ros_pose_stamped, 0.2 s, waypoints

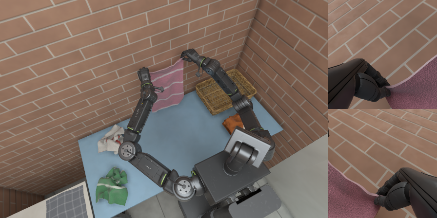R 728 -123 516, 73 35 -59, 53 25 81, 0, tips 13 33 105, 17 41 105, 5 42 107, -10 38 102, -23 40 92. L 728 117 516, 79 -17 -59, -57 12 -81, 0, tips 12 -32 105, 19 -41 105, 6 -42 108, -10 -38 102, -23 -40 92. Base. Camera -35 286 1328, 50 -16 -85, -42 -91 -7
right_pose: {position: {x: 0.7279, y: -0.1228, z: 0.5164}, orientation: {x: 0.477, y: 0.753, z: 0.384, w: 0.241}}
right_gripper: {position: 0.0000}
right_thumb: {thumb_x: 0.0128, thumb_y: 0.0325, thumb_z: 0.1050}
right_index: {index_x: 0.0174, index_y: 0.0410, index_z: 0.1051}
right_middle: {middle_x: 0.0050, middle_y: 0.0417, middle_z: 0.1068}
right_ring: {ring_x: -0.0104, ring_y: 0.0385, ring_z: 0.1025}
right_little: {little_x: -0.0228, little_y: 0.0396, little_z: 0.0919}
left_pose: {position: {x: 0.7283, y: 0.1167, z: 0.5162}, orientation: {x: -0.559, y: 0.693, z: -0.354, w: 0.285}}
left_gripper: {position: 0.0000}
left_thumb: {thumb_x: 0.0123, thumb_y: -0.0320, thumb_z: 0.1051}
left_index: {index_x: 0.0186, index_y: -0.0414, index_z: 0.1053}
left_middle: {middle_x: 0.0056, middle_y: -0.0416, middle_z: 0.1076}
left_ring: {ring_x: -0.0104, ring_y: -0.0378, ring_z: 0.1020}
left_little: {little_x: -0.0227, little_y: -0.0399, little_z: 0.0918}
base: {forward: 0.0000, left: 0.0000, turn_left: 0.000}

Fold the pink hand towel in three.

right_pose: {position: {x: 0.7404, y: -0.1232, z: 0.5127}, orientation: {x: 0.478, y: 0.752, z: 0.384, w: 0.242}}
right_thumb: {thumb_x: 0.0158, thumb_y: 0.0614, thumb_z: 0.0909}
right_index: {index_x: 0.0161, index_y: 0.0258, index_z: 0.0980}
right_middle: {middle_x: 0.0041, middle_y: 0.0299, middle_z: 0.1002}
right_ring: {ring_x: -0.0104, ring_y: 0.0389, ring_z: 0.1024}
left_pose: {position: {x: 0.7407, y: 0.1165, z: 0.5126}, orientation: {x: -0.559, y: 0.693, z: -0.353, w: 0.285}}
left_thumb: {thumb_x: 0.0163, thumb_y: -0.0615, thumb_z: 0.0905}
left_index: {index_x: 0.0156, index_y: -0.0258, index_z: 0.0977}
left_middle: {middle_x: 0.0040, middle_y: -0.0300, middle_z: 0.1010}
left_little: {little_x: -0.0235, little_y: -0.0404, little_z: 0.0918}
base: {forward: 0.0001, left: 0.0000, turn_left: 0.000}
